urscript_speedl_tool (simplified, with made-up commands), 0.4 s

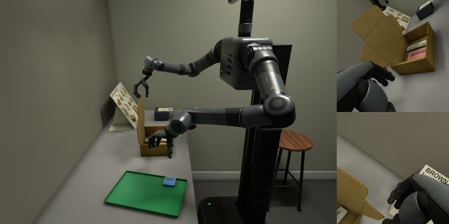R -171 373 1307, 21 97 -12, -98 20 -3, 29, tips 17 24 123, 26 69 125, 6 70 124, -15 70 121. L -39 517 877, -14 99 5, 65 13 -75, 91, tips 17 7 124, 28 -100 125, 6 -100 124, -17 -101 121. Base. Camera 1462, -1 35 94, 100 2 0

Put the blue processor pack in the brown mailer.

right: speedl(in_tool([0.000, 0.000, 0.000, 0.00, 0.00, 0.00]), a=5)
right: rq_move(177)
right: set_thumb([0.000, 0.000, 0.000])
right: set_index([0.000, 0.000, 0.000])
right: set_middle([0.000, 0.000, 0.000])
right: set_ring([0.000, 0.000, 0.000])
left: speedl(in_tool([-0.039, 0.101, 0.019, -0.05, 0.04, -0.74]), a=5)
left: rq_move(13)
left: set_thumb([0.000, 0.000, 0.000])
left: set_index([0.000, 0.000, 0.000])
left: set_middle([0.000, 0.000, 0.000])
left: set_ring([0.000, 0.000, 0.000])
set_base([0.000, 0.000, 0.000])
